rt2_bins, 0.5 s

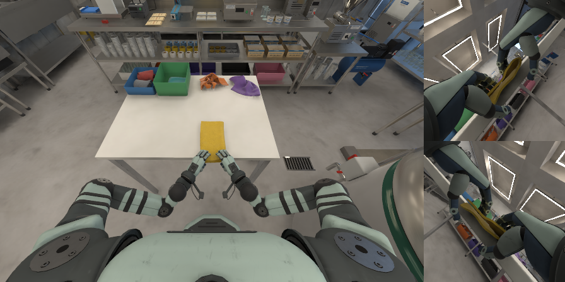R 431 -40 794, 65 36 -67, 58 32 75, 46, tips 13 11 105, 18 69 105, 3 69 105, -10 69 102. L 430 27 795, 65 -37 -66, -58 32 -75, 47, tips 13 -9 105, 18 -69 105, 3 -69 105, -10 -69 102. Base. Head 0 56. Camera 124 0 1412, 56 0 -83, 0 -100 0

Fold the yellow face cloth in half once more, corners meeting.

0 131 132 132 128 126 128 158 128 132 128 128 123 128 128 122 128 128 122 128 131 125 133 128 128 128 155 128 124 128 128 134 128 128 134 128 128 135 128 128 128 128 128 128
